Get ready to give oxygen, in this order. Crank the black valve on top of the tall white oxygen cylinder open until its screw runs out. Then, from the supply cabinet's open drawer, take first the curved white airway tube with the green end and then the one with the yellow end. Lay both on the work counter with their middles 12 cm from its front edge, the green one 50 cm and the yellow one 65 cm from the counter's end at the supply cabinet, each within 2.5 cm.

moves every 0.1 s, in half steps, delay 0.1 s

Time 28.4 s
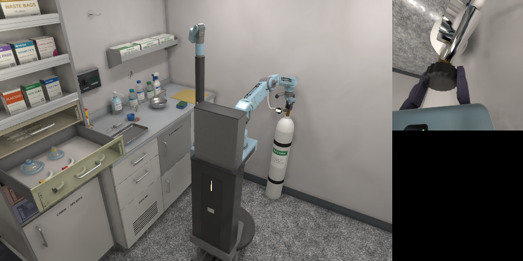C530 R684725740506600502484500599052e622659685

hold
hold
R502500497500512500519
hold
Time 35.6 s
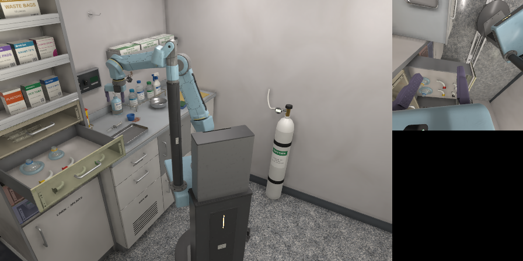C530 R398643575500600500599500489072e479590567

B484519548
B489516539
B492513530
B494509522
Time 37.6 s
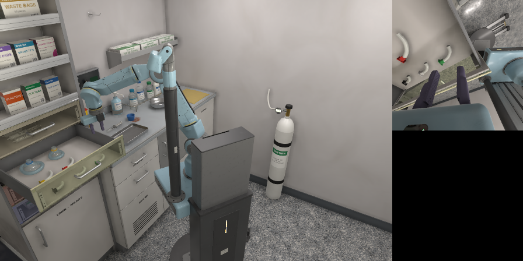C530 R383665539504600505571494570036e457595556

R493532488500470498500
R496520492500480498500
R498510494500490500500
hold
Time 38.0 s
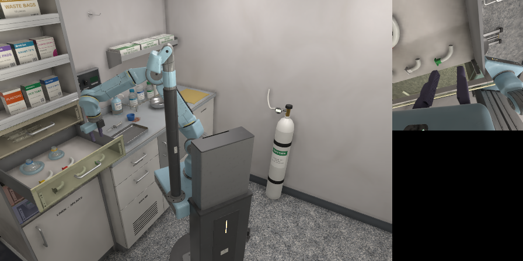C530 R382670537504600506559493581036e454597556

R500500500
hold
R500502500
R500514500
R500530500
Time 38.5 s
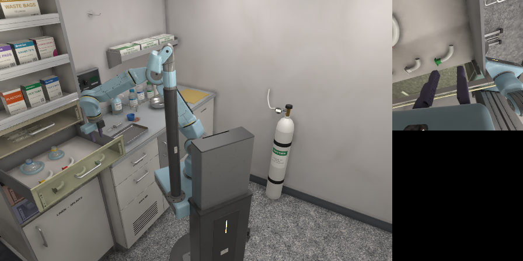C530 R382672537504600506559493581036e454597557

R500550500
R502566498
R502572498
R500568500
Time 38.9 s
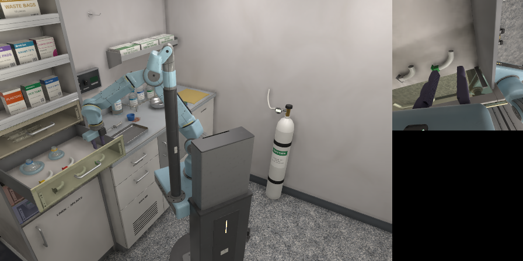C530 R382685537504600506559493581036e449601558

R500554500
R500540500
R502532500
R500526500
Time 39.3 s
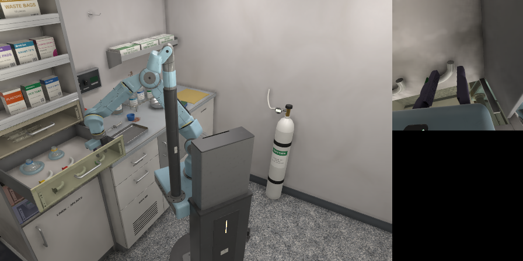C530 R382695537504600506559493581036e445604560

R500516500
hold
hold
hold
R500500500500500500464
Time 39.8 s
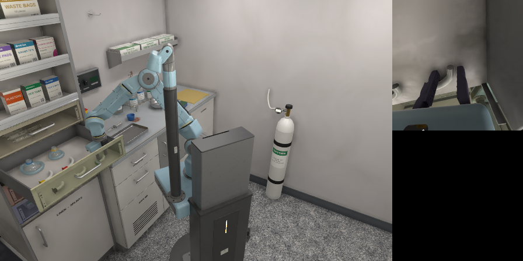C530 R382697537504600506559493581036e444604560

hold
hold
hold
hold
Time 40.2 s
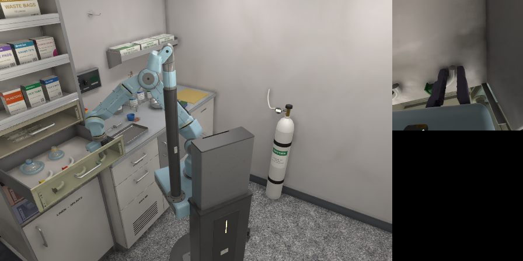C530 R382697537504600506559493581013e444604560

hold
hold
hold
R496492502
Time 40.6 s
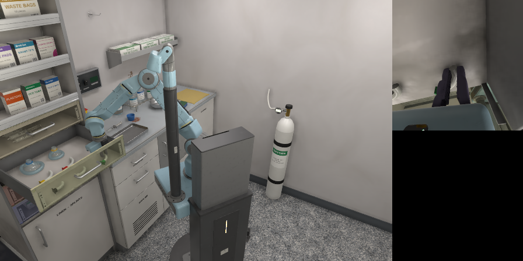C530 R382697537504600506559493581012e444604560

R488480503
R484462505
R484442507
R488420505
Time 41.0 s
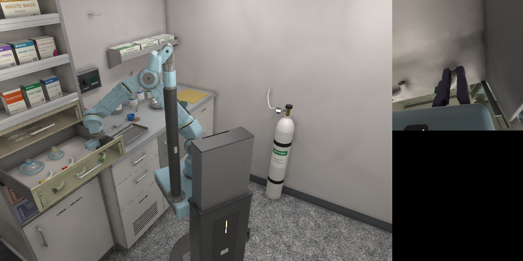C530 R379691538504600506559493581012e446603559

R494402502
R494400502
R490414508
R481440513
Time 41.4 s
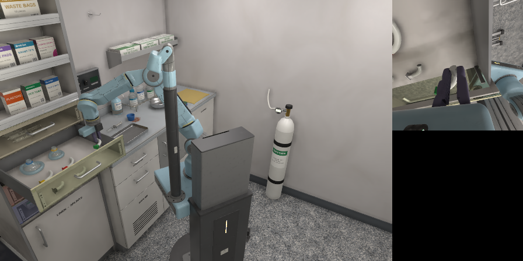C530 R378672538504600506559493581012e451599558

R475466517
R477488513
hold
hold
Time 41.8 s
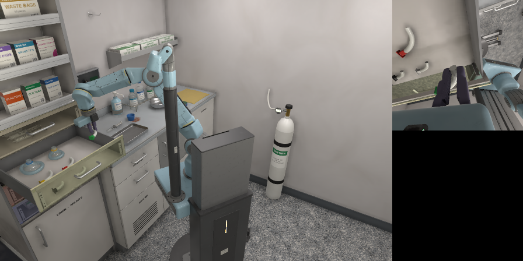C530 R374663541504600506559493581012e449601557

hold
hold
R505500516500504500500
R515500535500510500500
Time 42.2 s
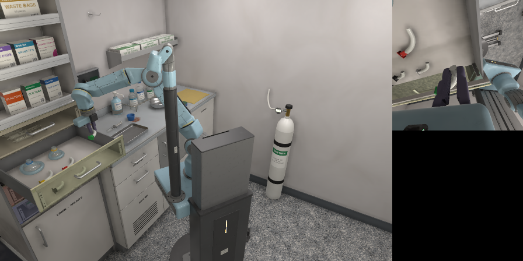C530 R374664541504600506559493580012e450600558

R525500559500516500500
R535500580500522500500
R544500600500526500500
R547500610500530500500
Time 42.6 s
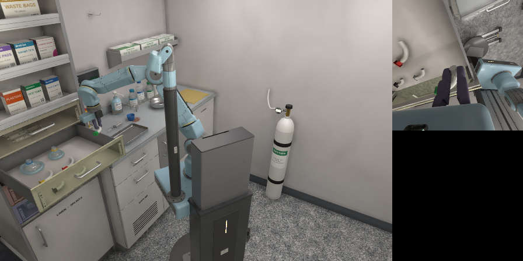C530 R380664556505600505570493572012e458597563

R547506614500530500500
R547512616500530500500
R545522614500530498500
R543530612500530498500
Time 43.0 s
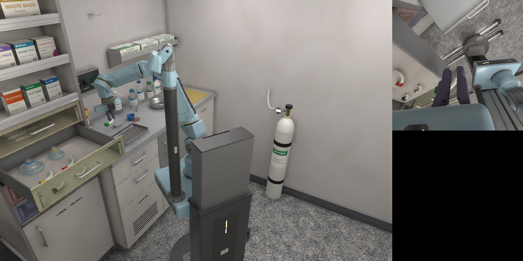C530 R390666581506600504584493554012e466595569

R541540612500534500500
R539546612500538500500
R537552610502536500500
R536552606502532500500
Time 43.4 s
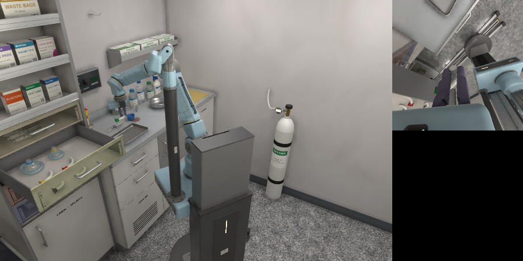C530 R399675605507600502595493530012e467598579

R537554608500532500500
R535554608500532500500
R535556608500532500500
R535556608502532500500
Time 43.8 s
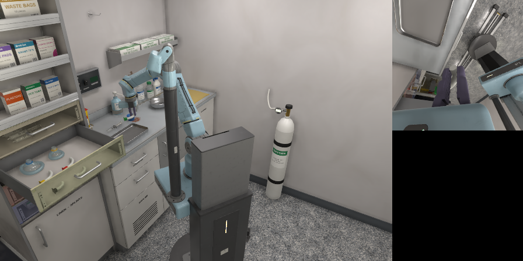C530 R407686629507600500600493506012e467605591

R537556608502532500500
R537556608500532500500
R535554608500532500500
R536554606502530500500
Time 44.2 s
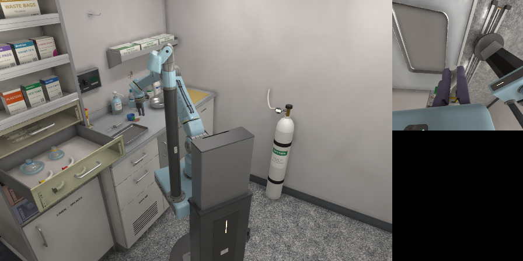C530 R414697649507600498598493484012e466613602

R536556604502530500500
R536556606502532500500
R530554595500532500500
R525554579500528500500
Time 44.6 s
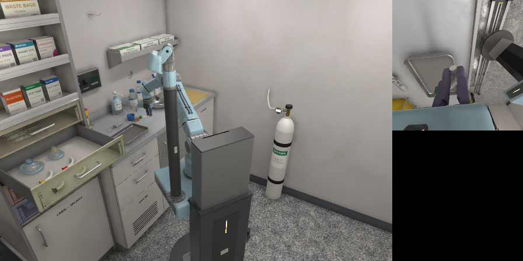C530 R423710675507600497591493459012e466633618

R521562565502516500500
R516568551
R511564534
R507554520
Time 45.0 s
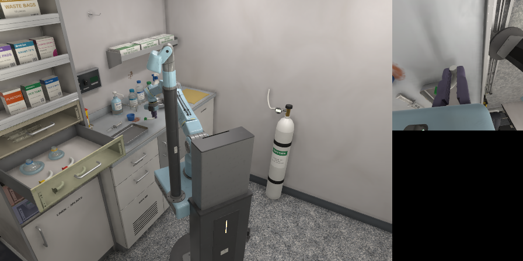C530 R427724689506600496586493449012e465648626

R504542510
R502532504
R500530502
R500526500
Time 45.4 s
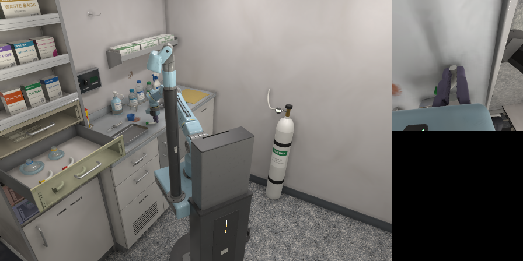C530 R428733691506600497586493450012e465654628

R500514498
R500506498
hold
hold
R500506498498500500524
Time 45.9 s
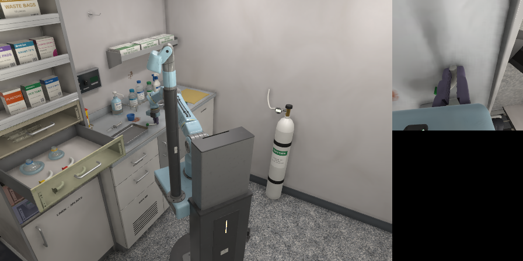C530 R428735691506600497586493449012e465654628

hold
hold
hold
R498504500
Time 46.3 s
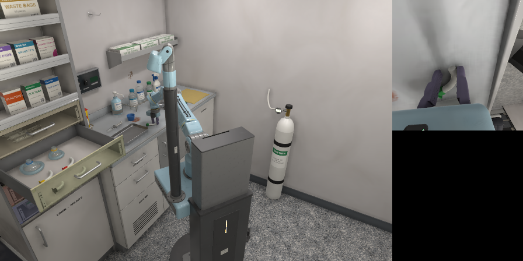C530 R428735691506600497586493449036e465655628

hold
R500500500
R502490498
R502474498
R502458498
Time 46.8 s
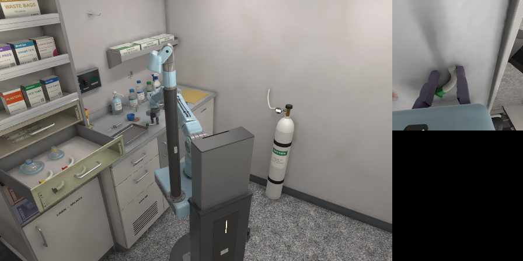C530 R429734691506600496586493450036e465653628

R498440494500498500500
R497422482500496500500
R491408466502494500500
R486402447502492500500
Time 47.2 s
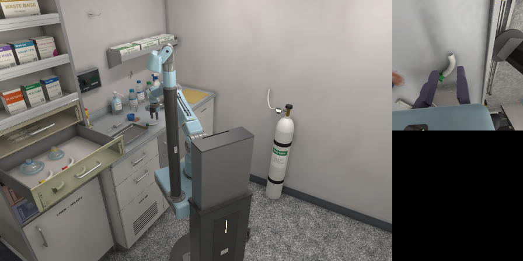C530 R428720688506600497587493451036e467641623

R479404427500490502500
R474422409500488502500
R470438397500488502500
R467448388498490500500
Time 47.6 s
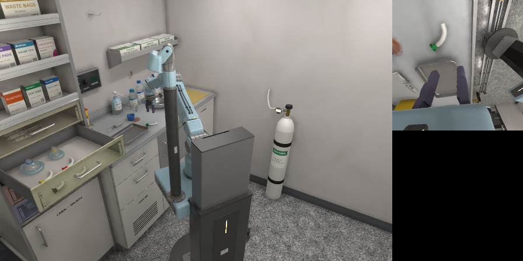C530 R424701671505600498591495458036e469620610

R467448386498490500500
R465450388500490502500
R467450390500490502500
R467450388500490500500
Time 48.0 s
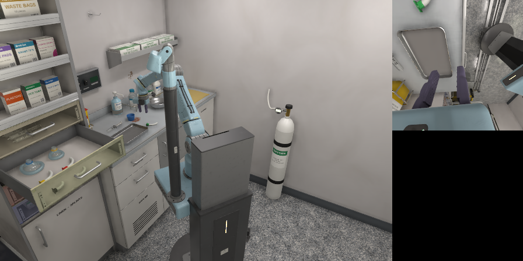C530 R416690646504600499594496466036e470606595

R465450386500490500500
R465450388500490502500
R467452390500490502500
R467450388500490500500
